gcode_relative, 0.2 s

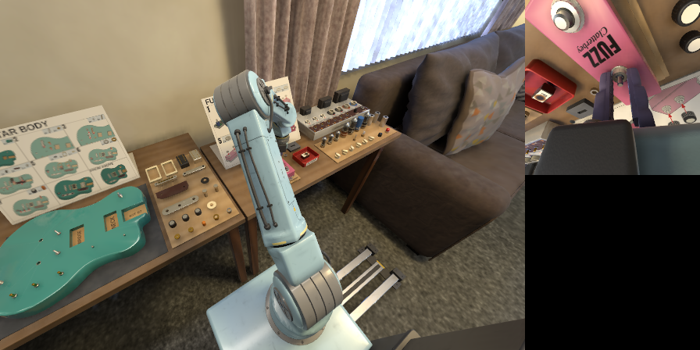R 515 -262 867, 0 2 -100, 40 92 1, 15. Camera 7 142 1447, 58 -37 -73, -54 -84 0

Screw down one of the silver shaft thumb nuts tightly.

G91 G1 X-1.1 Y0.5 Z-0.1 A-0.1 B0.1 C-11.1 S0.0
